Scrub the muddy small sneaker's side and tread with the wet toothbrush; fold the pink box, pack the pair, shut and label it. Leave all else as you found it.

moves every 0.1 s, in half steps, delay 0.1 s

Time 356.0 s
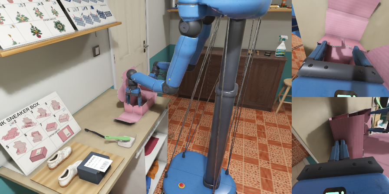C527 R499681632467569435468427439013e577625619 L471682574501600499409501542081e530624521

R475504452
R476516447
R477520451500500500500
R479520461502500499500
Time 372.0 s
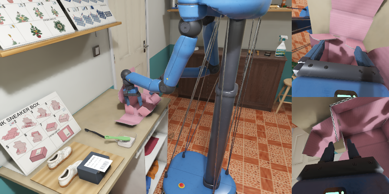C527 R505678613445580525451493413041e616626603 L473679568519598497411518542094e526623522

R541528478
R536524478498502501487
R525518483
R515512489
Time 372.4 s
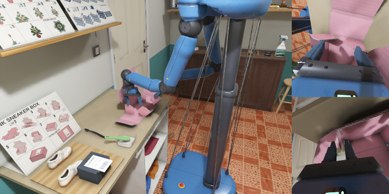C527 R514684609445580524448490415028e623624606 L473679568519598497411518542094e526623522

R507506495
hold
hold
R498500501500500500472
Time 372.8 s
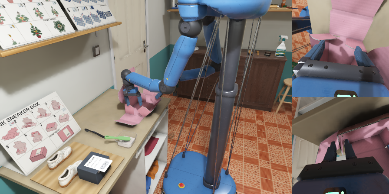C527 R515685608445580524448490415028e625623607 L473679568519598497411518542094e526623522

hold
hold
hold
hold
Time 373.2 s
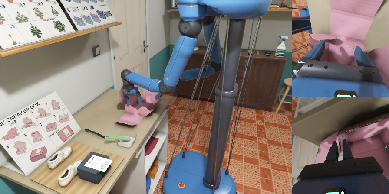C527 R515685608445580524448490415011e625623607 L473679568519598497411518542094e526623522

hold
hold
hold
R495500498501496491500
